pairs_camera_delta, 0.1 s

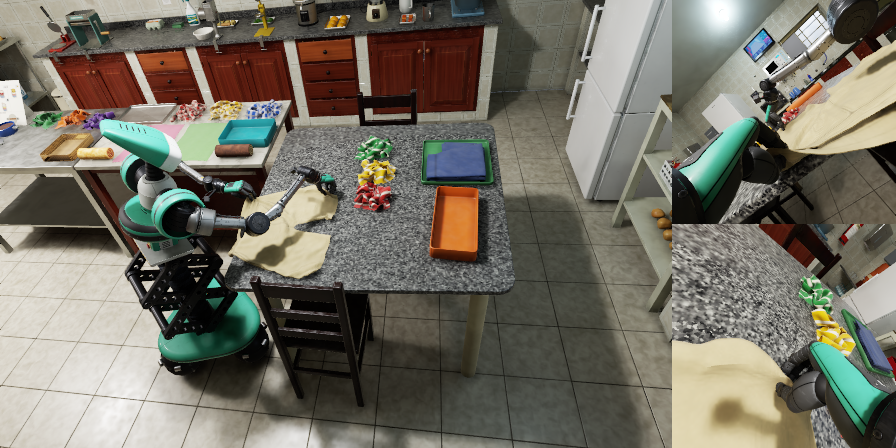R -50 -151 2114, 17 74 65, 57 -61 55, 2, tips 15 42 122, 20 59 125, 3 60 125, -13 55 122, -28 56 109. L -415 -118 2130, 73 56 38, -65 41 65, 0, tips 9 -52 119, 20 -53 124, 2 -62 128, -13 -50 122, -28 -52 109. Base. Camera 2109, -13 -73 -68

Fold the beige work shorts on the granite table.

R: position x=+0 y=-4 z=-6 rotation rx=-0.6 ry=-0.4 rz=-0.6 grip=-2 thumb thumb_x=+5 thumb_y=+29 thumb_z=-16 index index_x=+0 index_y=-22 index_z=-9 middle middle_x=+1 middle_y=-10 middle_z=-4 ring ring_x=+0 ring_y=+0 ring_z=+0 little little_x=+1 little_y=-1 little_z=+0 | L: position x=+0 y=-3 z=-5 rotation rx=+2.4 ry=+2.3 rz=+0.2 thumb thumb_x=+10 thumb_y=-21 thumb_z=-12 index index_x=+0 index_y=+18 index_z=-9 middle middle_x=+2 middle_y=+17 middle_z=-8 ring ring_x=+0 ring_y=+1 ring_z=+0 little little_x=+0 little_y=+0 little_z=+0 | base forward=+0 left=+0 turn_left=+0.0
